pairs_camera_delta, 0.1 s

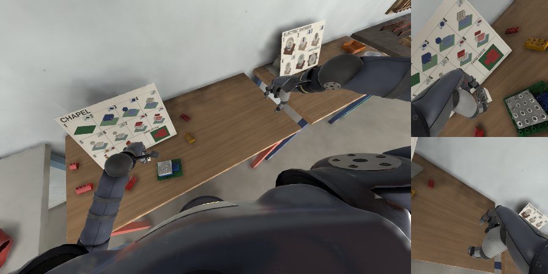R 254 -131 524, 0 50 87, -30 -83 47, 39, tips 15 10 125, 15 84 126, 6 43 74, -10 41 66, -21 39 60. L -281 93 639, -1 50 87, 29 83 -48, 15, tips 16 -27 124, 16 -68 126, 7 -45 62, -10 -43 56, -22 -41 51. Base. Head -17 60. Camera 706, 0 -50 -87

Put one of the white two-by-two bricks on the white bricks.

R: position x=+0 y=+0 z=+0 grip=-1 thumb thumb_x=+0 thumb_y=+0 thumb_z=+0 index index_x=+0 index_y=+0 index_z=+0 middle middle_x=+0 middle_y=+0 middle_z=+0 ring ring_x=+0 ring_y=+0 ring_z=+0 little little_x=+0 little_y=+0 little_z=+0 | L: position x=+51 y=+6 z=+4 rotation rx=+0.0 ry=+4.7 rz=+7.0 grip=-14 thumb thumb_x=+1 thumb_y=-16 thumb_z=-5 index index_x=+2 index_y=+17 index_z=-5 middle middle_x=+0 middle_y=+0 middle_z=+0 ring ring_x=+0 ring_y=+0 ring_z=+0 little little_x=+1 little_y=+1 little_z=+1 | base forward=+0 left=+0 turn_left=+0.0 | head pan=+0.1 tilt=+0.0
